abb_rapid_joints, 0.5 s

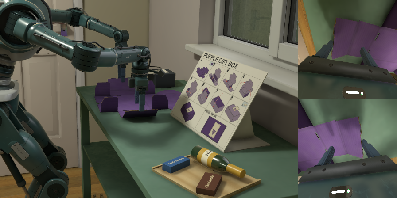R joints 69 45 -80 91 76 -83 46, 492 -226 62, 0 4 -100, -1 -100 -4, 85. L joints 81 45 -97 92 85 -75 48, 489 226 63, 0 -4 -100, 2 -100 4, 85. Torso joints 368. Base. Camera 165 -1870 581, 21 94 -28, 98 -21 2
T_ROB_R: MoveAbsJ [68.6,44.8,-80.0,91.0,76.4,-83.3,45.7], vmax, fine, tool0;
T_ROB_R: g_MoveTo 85.3;
T_ROB_L: MoveAbsJ [80.7,45.5,-97.2,91.6,84.8,-74.7,47.8], vmax, fine, tool0;
T_ROB_L: g_MoveTo 85.0;
Set_torso [368.1];
Set_base [0.0,0.0,0.0];

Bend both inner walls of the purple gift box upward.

T_ROB_R: MoveAbsJ [67.7,46.4,-79.0,90.9,77.0,-82.5,43.4], vmax, fine, tool0;
T_ROB_R: g_MoveTo 84.4;
T_ROB_L: MoveAbsJ [80.0,47.3,-96.6,91.6,85.3,-73.8,45.4], vmax, fine, tool0;
T_ROB_L: g_MoveTo 83.9;
Set_base [-0.1,0.0,0.0];
